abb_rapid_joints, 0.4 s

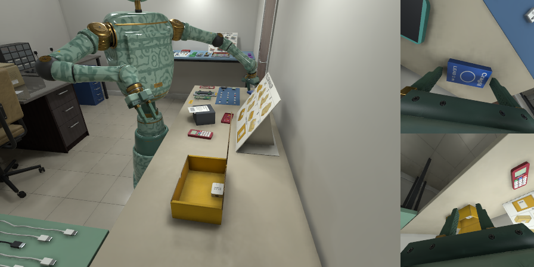R joints 57 66 -74 127 61 -79 85, 453 -272 1009, 55 5 -83, -8 100 0, 40. L joints 63 69 -96 52 104 -55 70, 402 681 874, 10 23 -97, -92 40 0, 110. Torso joints 425. Base. Camera 1176 -709 1416, -60 62 -51, 72 69 -1
T_ROB_R: MoveAbsJ [56.9,66.0,-73.8,126.7,60.6,-78.6,84.9], vmax, fine, tool0;
T_ROB_R: g_MoveTo 39.8;
T_ROB_L: MoveAbsJ [62.9,68.7,-96.1,52.0,103.9,-54.5,69.8], vmax, fine, tool0;
T_ROB_L: g_MoveTo 110.0;
Set_torso [424.7];
Set_base [0.0,0.0,0.0];

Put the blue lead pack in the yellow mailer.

T_ROB_R: MoveAbsJ [56.9,66.0,-73.8,126.7,60.5,-78.5,84.9], vmax, fine, tool0;
T_ROB_L: MoveAbsJ [61.5,67.3,-95.9,49.9,104.1,-52.8,68.6], vmax, fine, tool0;
Set_base [-0.2,0.2,0.0];
